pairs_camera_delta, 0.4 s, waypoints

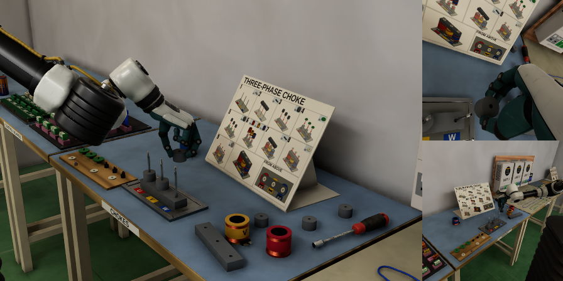R -78 27 1363, 1 94 35, 99 -5 10, 25, tips 15 27 124, 23 68 125, 6 67 125, -10 43 56, -22 42 51. Base. Camera 663, -1 -94 -35

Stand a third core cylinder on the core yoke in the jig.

position x=-12 y=+18 z=+16 rotation rx=-1.2 ry=+0.3 rz=-0.7 grip=-15 thumb thumb_x=+2 thumb_y=+17 thumb_z=-5 index index_x=-1 index_y=-8 index_z=-2 middle middle_x=+0 middle_y=-7 middle_z=-2 ring ring_x=+0 ring_y=+0 ring_z=+0 little little_x=+0 little_y=+0 little_z=+0 | base forward=+0 left=+0 turn_left=+0.0
